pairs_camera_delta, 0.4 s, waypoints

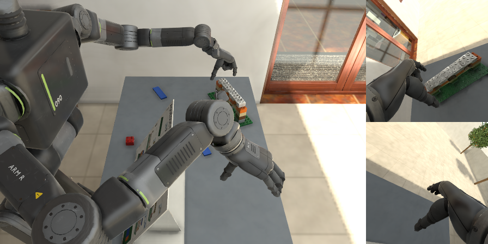R 155 135 723, 0 73 68, 99 10 -11, 96, tips 15 -12 123, 21 106 124, 4 106 125, -13 107 122, -28 104 102. L 181 -205 1362, 1 75 67, -95 21 -22, 64, tips 15 9 124, 15 -97 125, 6 -44 74, -10 -41 66, -21 -39 59. Base. Camera 1688, 0 -73 -69

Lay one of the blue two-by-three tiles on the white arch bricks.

R: position x=+0 y=+0 z=+0 rotation rx=+0.1 ry=+0.0 rz=+0.1 thumb thumb_x=+0 thumb_y=+0 thumb_z=+0 | L: position x=-56 y=+49 z=-29 rotation rx=+0.7 ry=+17.0 rz=+15.9 grip=-25 thumb thumb_x=+0 thumb_y=-18 thumb_z=-6 index index_x=+0 index_y=+17 index_z=-14 middle middle_x=+0 middle_y=+0 middle_z=+0 ring ring_x=+0 ring_y=+1 ring_z=-1 little little_x=+0 little_y=+0 little_z=+0 | base forward=+0 left=+0 turn_left=+0.0
